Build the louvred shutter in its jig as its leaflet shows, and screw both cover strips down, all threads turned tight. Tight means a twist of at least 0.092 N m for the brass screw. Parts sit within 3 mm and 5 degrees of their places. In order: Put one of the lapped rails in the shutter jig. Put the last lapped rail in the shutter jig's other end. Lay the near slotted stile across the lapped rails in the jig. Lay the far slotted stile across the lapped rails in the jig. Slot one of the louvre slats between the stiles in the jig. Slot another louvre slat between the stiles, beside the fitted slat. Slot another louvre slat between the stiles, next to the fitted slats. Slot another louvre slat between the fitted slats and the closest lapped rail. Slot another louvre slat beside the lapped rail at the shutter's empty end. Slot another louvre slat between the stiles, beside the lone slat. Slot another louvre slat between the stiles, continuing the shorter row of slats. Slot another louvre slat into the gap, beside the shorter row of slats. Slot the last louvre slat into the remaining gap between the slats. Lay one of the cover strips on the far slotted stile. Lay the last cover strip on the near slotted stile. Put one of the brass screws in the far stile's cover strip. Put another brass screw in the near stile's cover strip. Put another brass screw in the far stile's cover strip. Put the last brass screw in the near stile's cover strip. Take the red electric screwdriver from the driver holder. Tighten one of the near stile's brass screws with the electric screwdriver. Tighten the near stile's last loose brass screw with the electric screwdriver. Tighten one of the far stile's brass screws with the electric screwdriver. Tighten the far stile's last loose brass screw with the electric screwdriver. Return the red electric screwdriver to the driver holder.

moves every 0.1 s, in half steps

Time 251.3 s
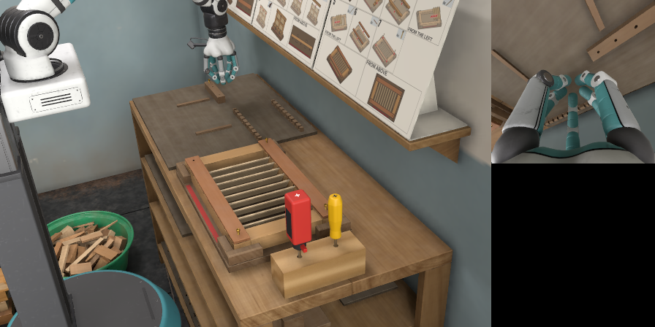C530 R465687722502600500594498534022t500481646i518494647m512515646r488515646l482494646e410559665

R453498618
R455496617
R457500615
R458506610
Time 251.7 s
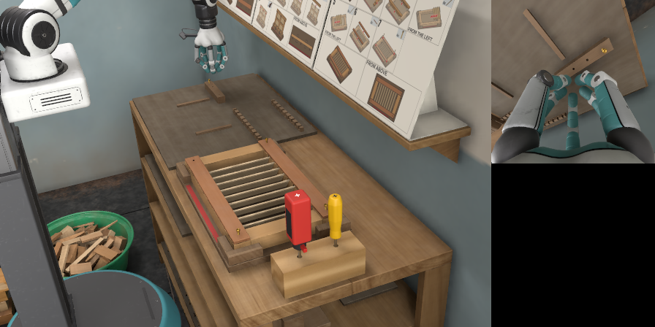C530 R456687747501600499594499534022t500481646i518494647m512515646r488515646l482494646e405571676

R464522593
R474542566
R485548534502500501500
R493536514
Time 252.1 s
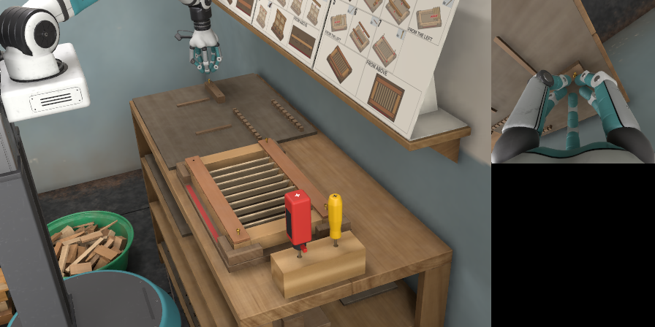C530 R450695763500600499594500534022t500481646i518494647m512515646r488515646l482494646e402587684

R499518502
hold
hold
hold
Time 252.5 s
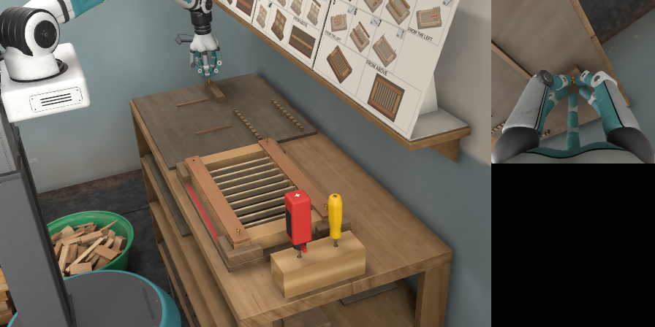C530 R450698763500600500594500534022t500481646i518494647m512515646r488515646l482494646e402590684

R499498496
hold
R499506496
R500514498
R500522498
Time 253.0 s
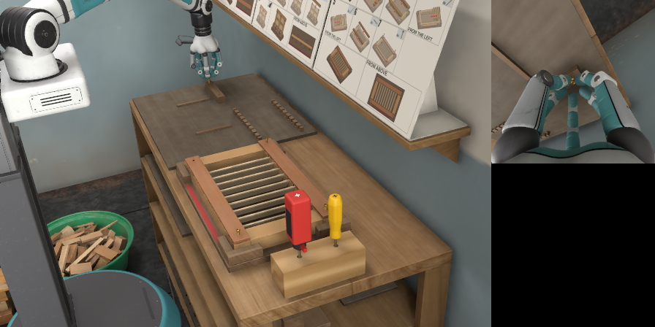C530 R450700763500600500594500534022t500481646i518494647m512515646r488515646l482494646e402591684

R500524498
R497522497
R497512497
hold
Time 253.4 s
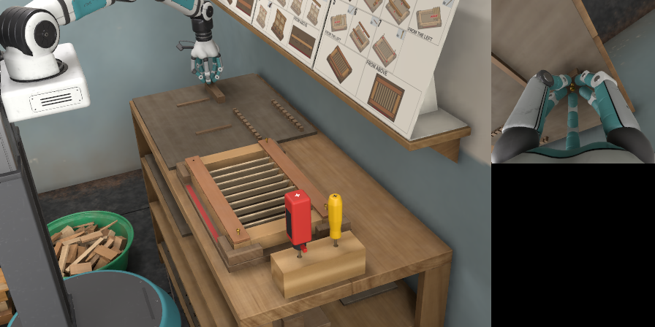C530 R450704763500600500594500534022t500481646i518494647m512515646r488515646l482494646e403595685

hold
hold
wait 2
R499496496
hold
